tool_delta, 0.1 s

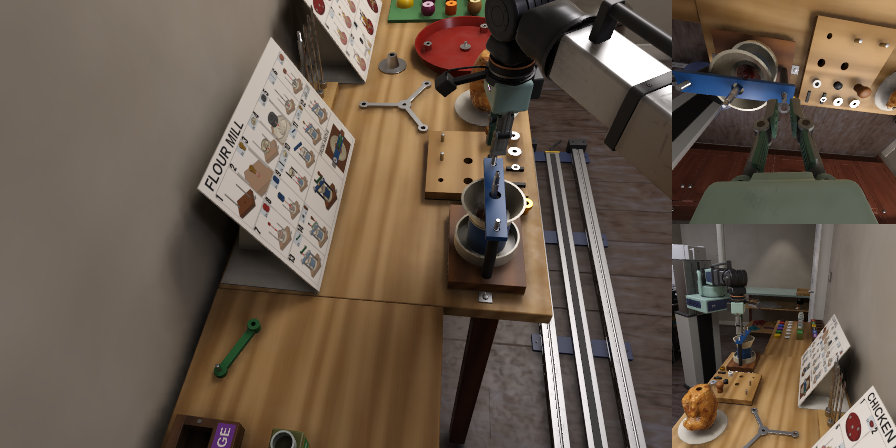R 204 573 637, 0 100 0, -1 0 100, 15. Camera 779, -8 76 64, 99 11 0

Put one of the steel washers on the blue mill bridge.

R500500515500500500496
